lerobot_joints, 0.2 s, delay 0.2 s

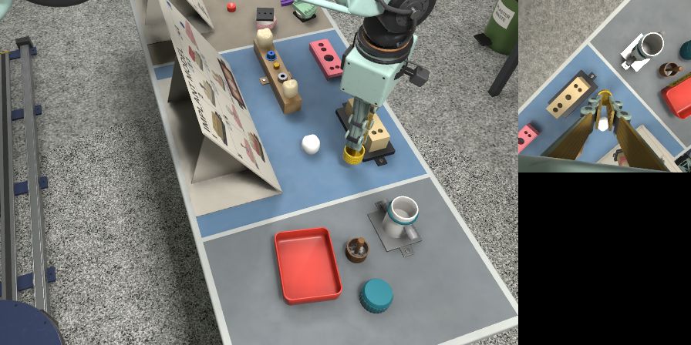R joints -1 64 53 0 63 -127, 1077 16 105, 1 0 -100, -78 -62 0, 11. Torso joints 207. Camera 689 -492 858, 18 53 -83, 95 -31 1
{"j1.pos": -0.9, "j2.pos": 64.3, "j3.pos": 52.7, "j4.pos": -0.2, "j5.pos": 62.6, "j6.pos": -127.5, "grip.pos": 7, "t1.pos": 207.0}

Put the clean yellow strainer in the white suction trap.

{"j1.pos": 3.9, "j2.pos": 64.2, "j3.pos": 46.4, "j4.pos": 0.1, "j5.pos": 69.4, "j6.pos": -124.2, "grip.pos": 0, "t1.pos": 206.9}
